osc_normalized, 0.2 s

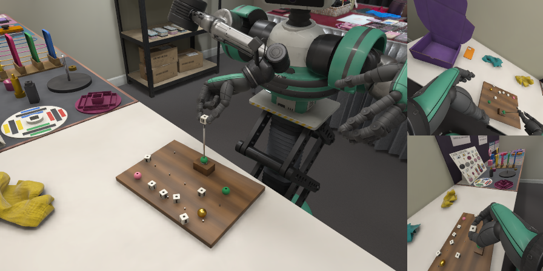R 487 28 182, 71 10 -69, 14 -99 0, 5, tips 15 32 124, 16 58 125, 7 45 63, -10 42 56, -22 42 51. L 425 315 301, 30 -76 -58, -80 -53 29, 96, tips 15 12 123, 21 -106 124, 4 -106 125, -13 -107 122, -28 -104 102. Camera 932 464 557, -58 -58 -57, -70 71 0

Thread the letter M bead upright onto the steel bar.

[0.005, -0.001, -0.015, 0.000, 0.000, 0.000, 1.00, 0.000, 0.000, 0.000, 0.000, 0.000, 0.000, 0.000, 0.000, 0.000, 0.000, 0.000, 0.000, 0.000, 0.000, 0.000, 0.000, 0.000, 0.000, 0.000, 0.000, 0.000, -1.00, 0.000, 0.000, 0.000, 0.000, 0.000, 0.000, 0.000, 0.000, 0.000, 0.000, 0.000, 0.000, 0.000, 0.000, 0.000]
